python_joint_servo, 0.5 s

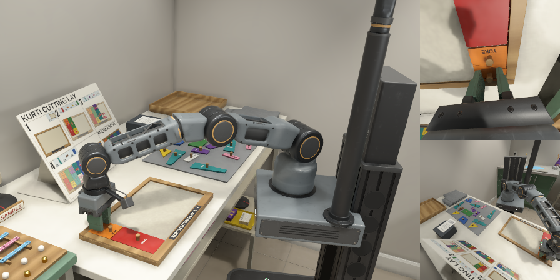R joints -30 67 38 0 76 42, 607 322 35, -1 -1 -100, 20 98 -1, 25. Torso joints 424. Base. Camera 255 1140 651, 7 -92 -39, -99 -10 5
arm.servo_j([-0.532, 1.177, 0.657, -0.001, 1.318, 0.733])
arm.gripper.move(0.025)
torso.move(0.424)
base.move(0.000, 0.000, 0.000)

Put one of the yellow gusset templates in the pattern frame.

arm.servo_j([-0.528, 1.137, 0.670, -0.002, 1.346, 0.729])
